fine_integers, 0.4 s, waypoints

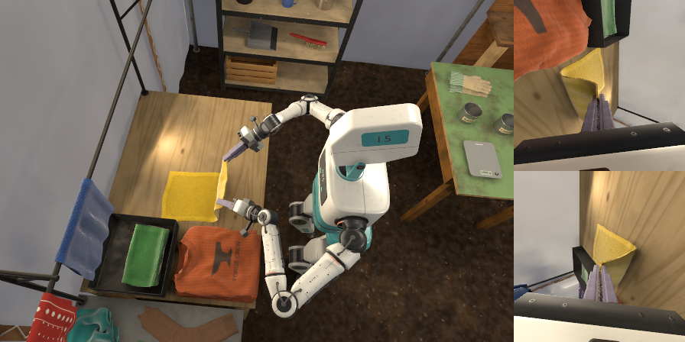R 527 -153 971, 72 45 -53, -59 -1 -81, 4. L 531 53 970, 74 -41 -54, 59 0 81, 3. Base. Camera 424 578 2304, -2 -46 -89, -100 -6 6
52707,-15286,97094,-17057,13283,-4119,372,53142,5295,97028,16955,13627,4539,283,0,0,0

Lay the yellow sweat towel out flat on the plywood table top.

42591,-15353,86401,-17904,14845,-2426,627,43078,5281,86394,17819,15362,2919,0,23,1,0
